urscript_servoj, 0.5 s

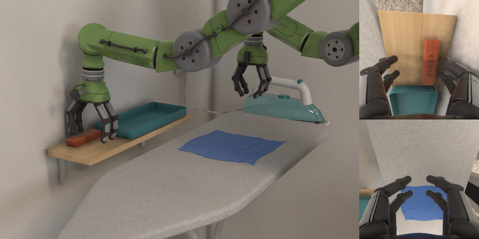R joints 9 -32 78 65 122 145 -69, 433 -256 85, 0 0 -100, -100 -4 0, 30, tips 18 -23 146, 18 23 147, -18 23 147, -18 -23 147. L joints 3 52 -10 54 142 113 -37, 673 231 31, 5 1 -100, 100 6 5, 90, tips 18 53 147, 18 -53 147, -18 -53 147, -18 53 147. Torso joints 828. Base. Camera -358 1422 510, 51 -81 -27, -84 -54 1
servoj([0.1620, -0.5565, 1.3600, 1.1401, 2.1361, 2.5231, -1.2018]) # right
rq_move(195) # right
set_thumb([0.018, -0.023, 0.146]) # right
set_index([0.018, 0.023, 0.147]) # right
set_middle([-0.018, 0.023, 0.147]) # right
set_ring([-0.018, -0.023, 0.147]) # right
servoj([0.0548, 0.8998, -0.1688, 0.9422, 2.4842, 1.9807, -0.6515]) # left
rq_move(74) # left
set_thumb([0.018, 0.053, 0.147]) # left
set_index([0.018, -0.053, 0.147]) # left
set_middle([-0.018, -0.053, 0.147]) # left
set_ring([-0.018, 0.053, 0.147]) # left
set_torso([0.828])
set_base([0.000, 0.000, 0.0000])

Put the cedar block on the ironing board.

rq_move(194) # right
servoj([0.0555, 0.9055, -0.1779, 0.9185, 2.5069, 1.9380, -0.6302]) # left
rq_move(72) # left
set_thumb([0.018, 0.054, 0.147]) # left
set_base([0.000, 0.000, -0.0002])
